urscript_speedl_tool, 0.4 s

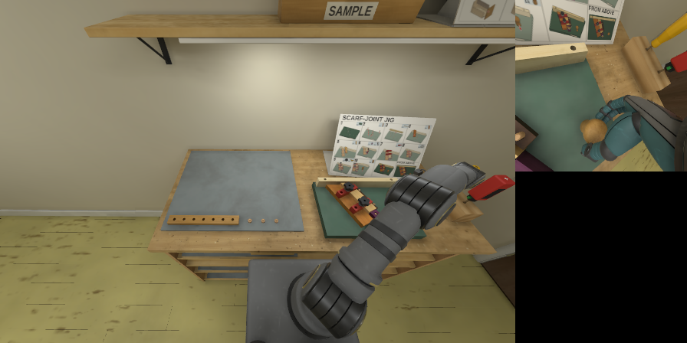R 584 594 328, -47 87 -18, 81 50 31, 43, tips 13 11 105, 21 67 105, 6 67 105. Base. Head 0 49. Camera 1544, 0 75 66, 100 0 0

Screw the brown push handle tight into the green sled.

speedl(in_tool([0.010, -0.001, 0.001, -0.01, -1.07, -1.88]), a=5)
rq_move(117)
set_thumb([0.000, 0.000, 0.000])
set_index([0.000, 0.000, 0.000])
set_middle([0.000, 0.000, 0.000])
set_base([0.000, 0.000, 0.000])
set_head([0.00, 0.00])
